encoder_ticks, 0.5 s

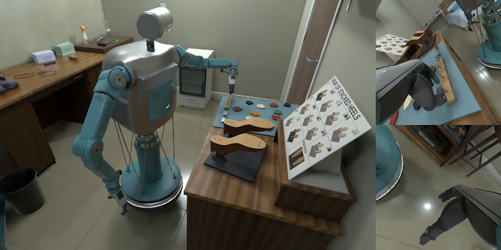R joints 31 51 -116 78 -15 -32 113, 108 -384 426, -49 -14 -86, 86 4 -50, 96, tips 15 -12 123, 21 106 124, 4 106 125. L joints -18 62 41 70 108 -93 -96, 308 584 793, 6 -9 -99, -49 87 -11, 5, tips 17 -32 106, 18 -61 108, 6 -43 74. Torso joints 218. Base. Camera 867 -794 1476, -47 69 -55, 83 57 1
2398,2628,724,2932,1882,1684,3332,96,15,-12,123,21,106,124,4,106,125,1843,2750,2511,2846,3275,985,953,5,17,-32,106,18,-61,108,6,-43,74,218,0,0,2048

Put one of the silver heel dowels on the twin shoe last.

2398,2628,724,2932,1882,1684,3332,96,15,-12,123,21,106,124,4,106,125,1853,2746,2493,2837,3270,994,942,1,17,-36,106,18,-57,108,6,-43,74,218,0,0,2048
